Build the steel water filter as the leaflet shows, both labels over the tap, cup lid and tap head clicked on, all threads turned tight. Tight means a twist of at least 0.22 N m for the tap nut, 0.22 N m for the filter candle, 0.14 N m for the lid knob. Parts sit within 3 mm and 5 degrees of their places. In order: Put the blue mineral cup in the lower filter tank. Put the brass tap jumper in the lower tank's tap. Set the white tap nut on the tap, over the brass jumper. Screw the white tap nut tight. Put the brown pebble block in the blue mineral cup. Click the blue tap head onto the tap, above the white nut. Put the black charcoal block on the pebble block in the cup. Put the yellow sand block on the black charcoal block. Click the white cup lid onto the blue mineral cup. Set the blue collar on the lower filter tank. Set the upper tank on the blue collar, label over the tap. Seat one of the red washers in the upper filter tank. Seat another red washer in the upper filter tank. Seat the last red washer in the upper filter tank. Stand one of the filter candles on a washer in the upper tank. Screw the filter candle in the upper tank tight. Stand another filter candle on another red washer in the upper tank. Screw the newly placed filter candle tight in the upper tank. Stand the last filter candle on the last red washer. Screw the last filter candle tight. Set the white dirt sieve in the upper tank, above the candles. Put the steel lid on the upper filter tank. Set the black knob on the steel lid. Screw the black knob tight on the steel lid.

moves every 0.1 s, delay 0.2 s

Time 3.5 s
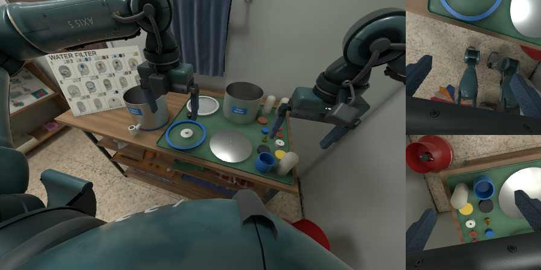C547 R557568306500600499404500528110e617523262 L477562325500600500596500472110e405517314 E516547

hold
R500497500 L500497500
R500491500e500491500 L500491500e500491500
R500483500e500482500 L500483500e500482500
R500476500e500477500 L500476500e500477500
R500475500e500477500 L500475500e500477500
R500475500e500477500 L500475500e500477500
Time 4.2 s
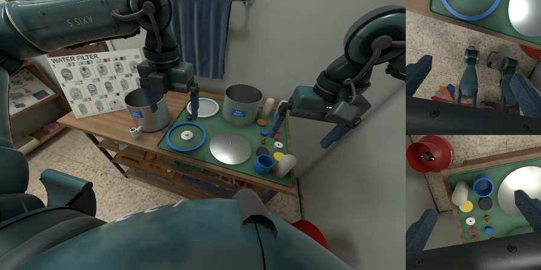C547 R557567306500600499404501528110e617524262 L477561325500600500596500472110e405518314 E516547

R500477500e500477500 L500476500e500478500
R500478500e500478500 L500478500e500478500
R500482500e500480500 L500483500e500479500
R500490500e501487500 L500491500e499486500
hold
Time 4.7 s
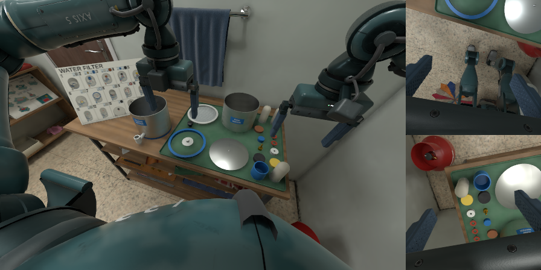C547 R557567306500600499404501528110e617523262 L477561325500600500596500472110e405517314 E516547

hold
R500500500
hold
hold
E488499
E462496
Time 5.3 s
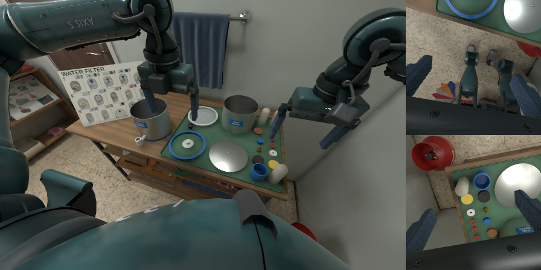C547 R557568306500600499404500528110e617523262 L477562325500600500596500472110e405517314 E516547

E433493
E415491
E419492
E443494
hold
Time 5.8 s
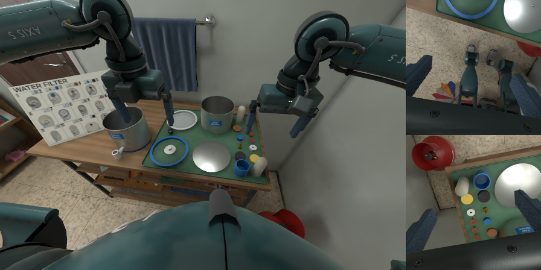C545 R531569320501600499400501497110e602524297 L449562314500600500600500503110e383518280 E498545

hold
hold
hold
hold
hold
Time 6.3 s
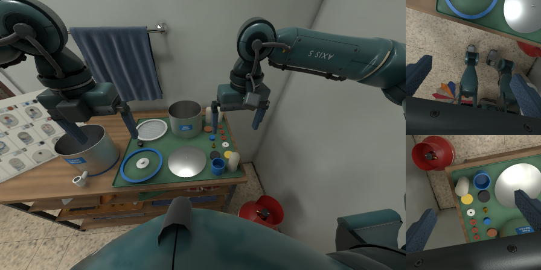C545 R521569323501600499401501486110e594524307 L440563308500600500599500513110e379518268 E492545

R499496501500502500500 L489501497500499500500
R498496503500505500500 L477502494500498500500
R496512505500510500500 L463504491500496500500
R494533508500515500466 L455505489500495500500
R493551510500519500500 L451506488500495500500
R493558511501520500500 L452506487500496500500
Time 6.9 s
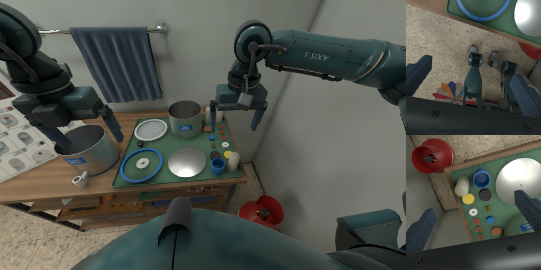C545 R520575325501600499400501500108e593526309 L426564304500600500598500518110e371523256 E492545

R493561511501520500500e492523507 L451506487500495501500
R493562511501519501500 L450506487500495501500
R494562511501517501500 L451506488500495500500
R496560511500515500500 L453505488500495500500
R498548509500509500500 L462504490500496501500
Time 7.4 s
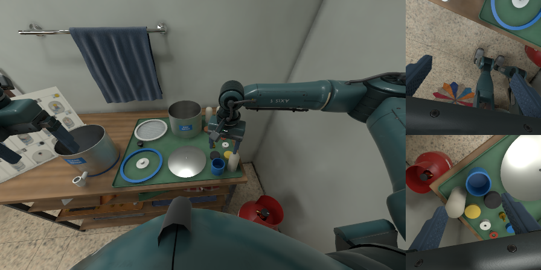C545 R516607330500600500406500535076e588540312 L400568297500600501596499527110e364532235 E492545

R499534507 L473503493
R500518504 L486501497500499501500
R500506501501500500500
L500500500
R500499500
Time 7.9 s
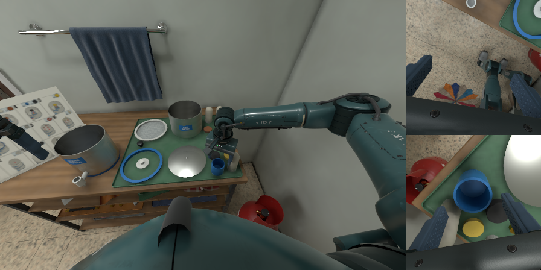C545 R515623333500600500409500542076e585548313 L388569294500600501595500531110e363535227 E492545

hold
hold
R499502498
R497504496
R498508496
R499511498
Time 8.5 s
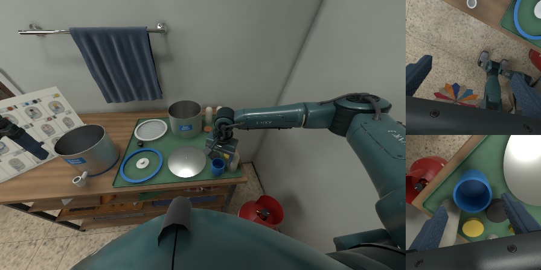C545 R515623333500600500409500542076e585549313 L388569294499600501595500531110e363535227 E492545

R500513500
R500513500
R500511500
R500508500500500500460
R500504500500500500460
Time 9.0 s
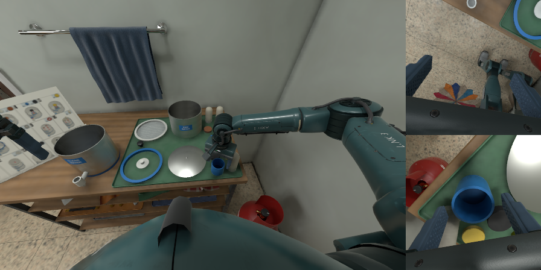C545 R514629332500600500409500542076e584552313 L388569294499600501595500531110e363535227 E492545

R500501500500500500460
R500500500
hold
R500500500500500500460
R500500500500500500460
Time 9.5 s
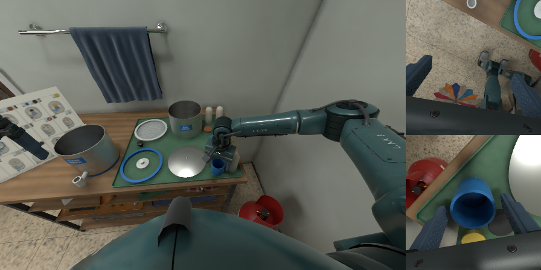C545 R514630332500600500409500542061e583552313 L388569294499600501595500531110e363535227 E492545

R500500500500500500490
R500500500500500500490
R500500500500500500490
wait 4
R500485500
R500468500
R500450500e508473500
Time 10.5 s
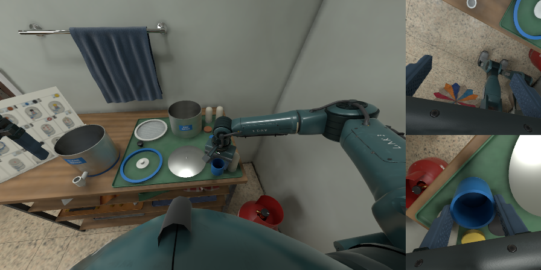C545 R514626332500600500409500542057e584551313 L388569294499600501595500531110e363535227 E492545

R500440499e506469500
R499433500e506467499 Le500500499
R499434500e504469498
R499446499e502475498
R500463499499500500500e502484498
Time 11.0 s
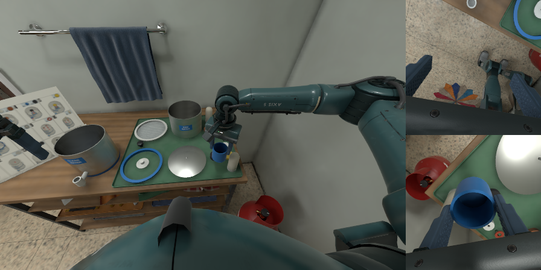C545 R514594332500600501409500542057e587536313 L388569294499600501595500531110e363535227 E492545

R500480500e500490499
hold
hold
hold
B500500501
B502502507
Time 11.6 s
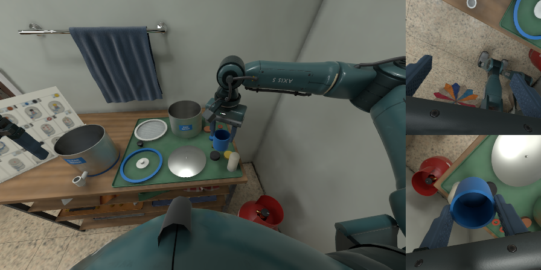C545 R514587332500600500409500542057e587531312 L388569294499600501595500531110e363535227 E492545

B506506518
B511511531
B516515545
B519518555
B521521563
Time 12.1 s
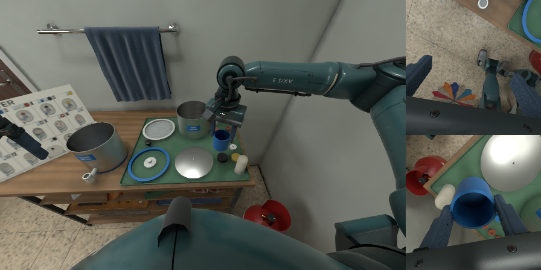C545 R514587332500600500409500542057e590531309 L388569294499600501595501531110e364535229 E492545

B523524571
B525526576
B526527578
B525526576
B524525574
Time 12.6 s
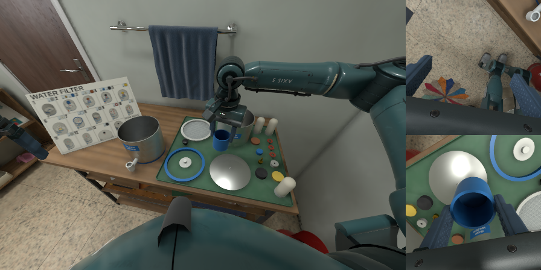C545 R514587332500600500409501542057e591531308 L388569294499600501595500531110e365535230 E492545

B522523569
B520521561
B517517551
B514513540
B509509528
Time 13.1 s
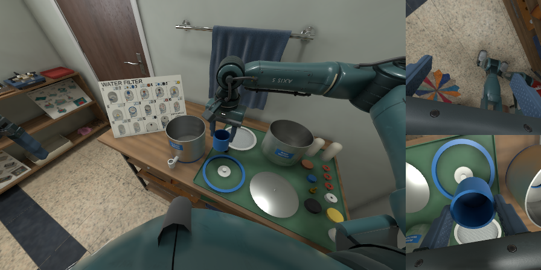C545 R514587332501600500409501542057e587531312 L388569294500600501595500531110e364535227 E492545

B505505514
hold
hold
hold
hold
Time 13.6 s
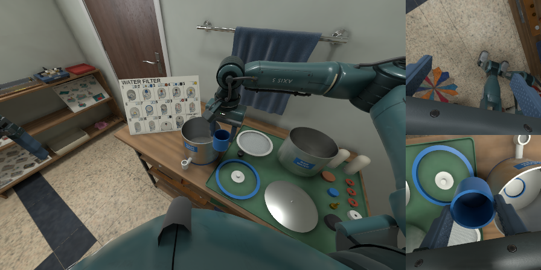C545 R514587332500600500409500542057e587531312 L388569294499600501595500531110e363535227 E492545

hold
hold
R500498501
R498491503
R494485509
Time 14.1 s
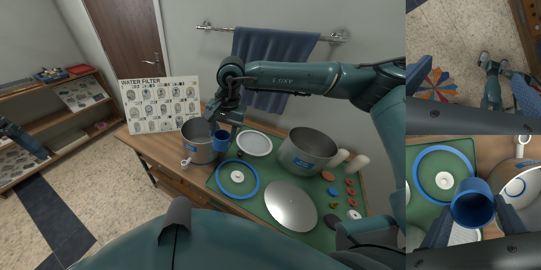C545 R514587332500600500409500542057e587531312 L388569294499600501595500531110e363535227 E492545

R486489523500501500500
R478499537
R473513545500501500500
R472525546501501500500
R477540538501501500500
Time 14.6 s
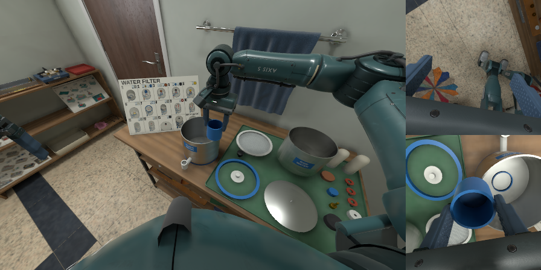C545 R506585346500600499410501543057e575531317 L388569294499600501595501531110e363535227 E492545

R483552530501501500500
R488560523501501500500
R491559517501501500500
R494550511501501500500
R496536507
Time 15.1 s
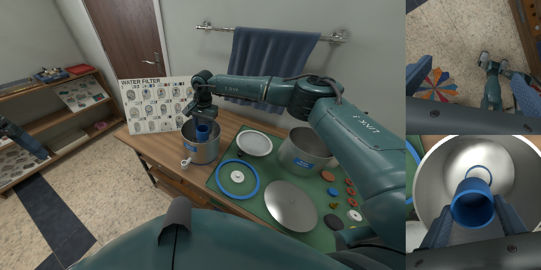C545 R496611361501600499411501545057e558545320 L388569294499600501595501531110e363535227 E492545

R499519504
R500507501
hold
hold
R499501497
R498502494
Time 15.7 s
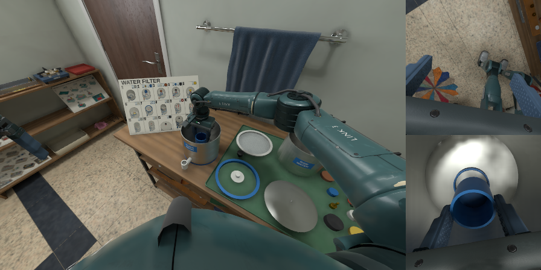C545 R495621363500600500411500546057e555550319 L388569294499600501595500531110e363535227 E492545

R499506495
R500509498
R500510500
R500510500
R500510500
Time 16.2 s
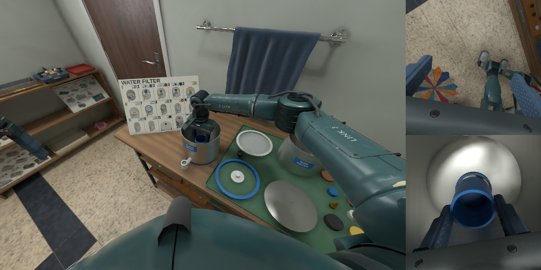C545 R495623361500600500411500546057e555551319 L388569294499600501595500531110e363535227 E492545

R500510500
R500507500
hold
hold
R500501500500500500511
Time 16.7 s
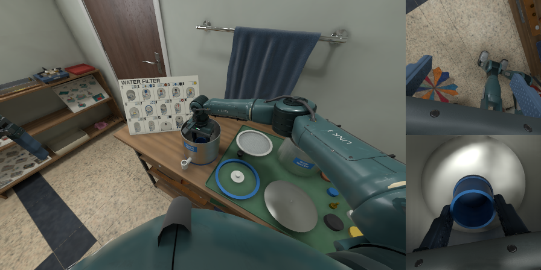C545 R495627361500600500411500546057e554553319 L388569294499600501595500531110e363535227 E492545

hold
R500500500
hold
R500492500
R500480500
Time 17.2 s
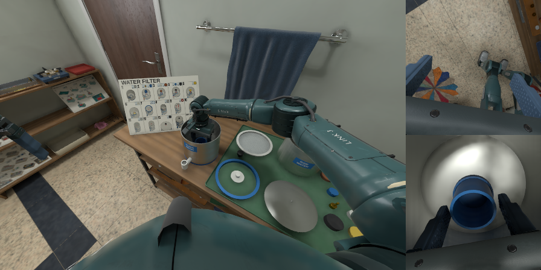C545 R495628361500600500411500546068e554553319 L388569294499600501595500531110e363535227 E492545

R502465499500501500500
R506451498500503500500
R511445494500504500460
R519448490500504500460e528469499 Le500500499
R530462484499503500460
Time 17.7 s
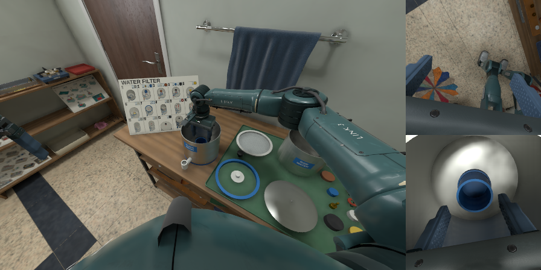C545 R497611361500600500412500548068e561543320 L388569294499600501595500531110e363535227 E492545

R542479479499503500500
R551493474499503500500
R554501472500503500500
R555507472500503500500
R555511472499503500500
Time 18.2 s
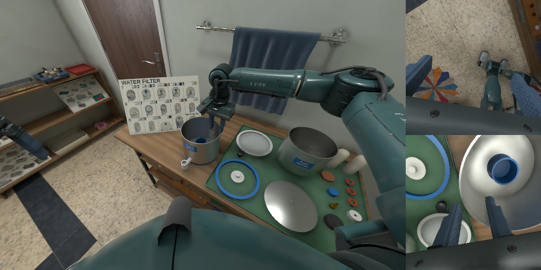C545 R520597349500600501415500553026e586536313 L388569294499600501595500531110e363535227 E492545

R555514472499503500500
R554515472499503499500
R555516472499503499500
R555516471
R554516472500502500500
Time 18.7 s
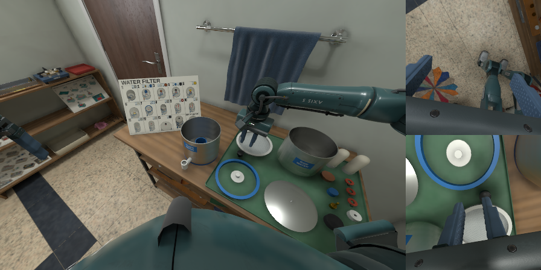C545 R546603335500600500418500558026e612539294 L388569294499600501595500531110e363535227 E492545

R553516472500503500500
R553515472499503499500
R554515472499503499500
R555516471
R554515471500503500500
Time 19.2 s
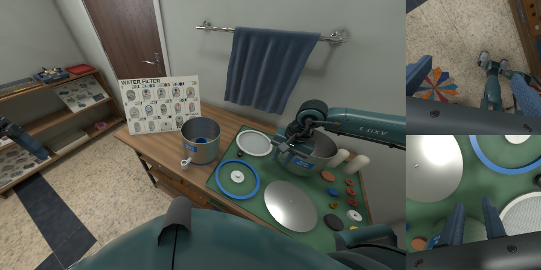C545 R578612319500600500421500562026e628541265 L388569294499600501595500531110e363535227 E492545

R552515469500503500500e507497446
R550515467500503499500e503499447 Le499502501
R550516464e500497449
R547516464500502500500e496496455
R540517467499503500500e495496465
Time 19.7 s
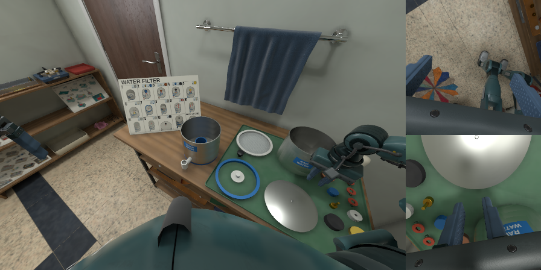C545 R603619304500600500424500565026e632539236 L388568294499600501595500531110e363535227 E492545

R529515476e496498478
R518510486
R507505494
hold
R500500500
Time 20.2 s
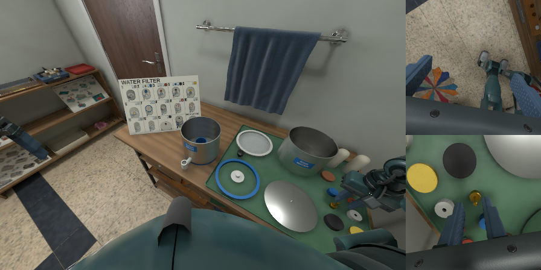C545 R619626292500600500426500567026e630538225 L388569294499600501595500531110e363535227 E492545

hold
R500501503
R500503508
R500505508
R500508505
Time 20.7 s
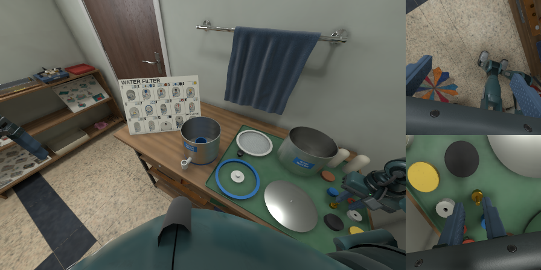C545 R619627293500600500426500567026e630538227 L388569294499600501595500531110e363535227 E492545

R500510501
R500511500
R501510500
R501508500
R500504500501500500475
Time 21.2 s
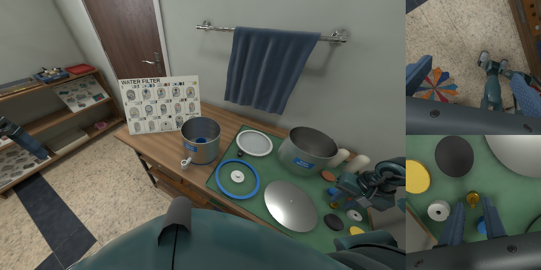C545 R619633294500600500426500567026e631538230 L388569294499600501595500531110e363535227 E492545

R499502500
hold
hold
hold
hold
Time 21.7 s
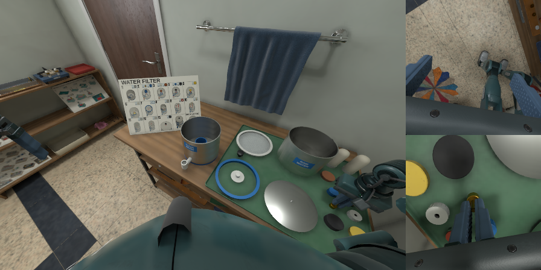C545 R619633294500600500426500567006e631538231 L388569294499600501595500531110e363535227 E492545

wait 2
R500490501
R497481502
R485478510
R472480519
R460485529
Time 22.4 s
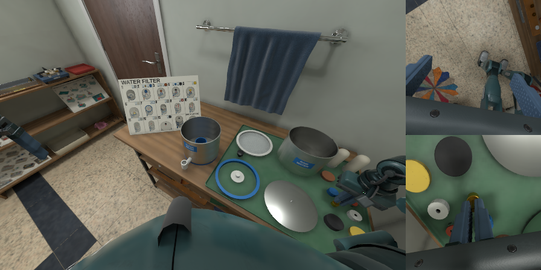C545 R616627296500600501426499567006e631538230 L388569294499600501595500531110e363535228 E492545

R451490533
R447493534
R445494533
R443494529
R441495524e487504557
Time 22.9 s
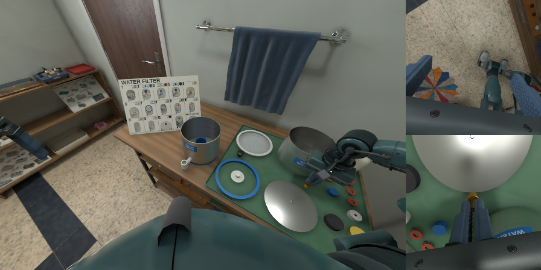C545 R591622312501600500426500567006e631541253 L388569294499600501595501531110e363535227 E492545

R439495519e482501556
R439494515e477500554
R437494512e473500553
R437495510500500501500
R436495509
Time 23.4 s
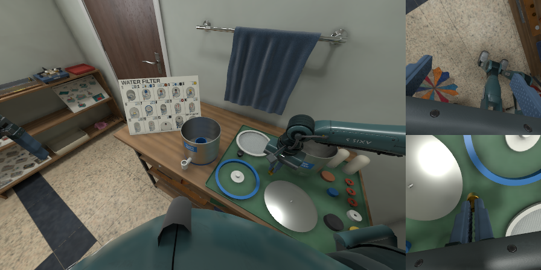C545 R559619321501600500426501567006e620542283 L388569294499600501595501531110e363536227 E492545

R436495507
R438494507
R437494508e450500538
R437495508e446499534
R437495508501499501500
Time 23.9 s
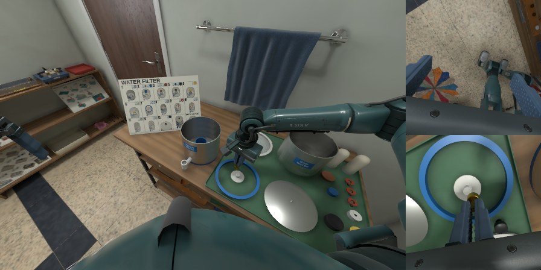C545 R525616325501600500426501567006e596544307 L388569294499600501595501531110e363535227 E492545

R437495508
R438495508
R439496509
R441497510500501501500
R452501508
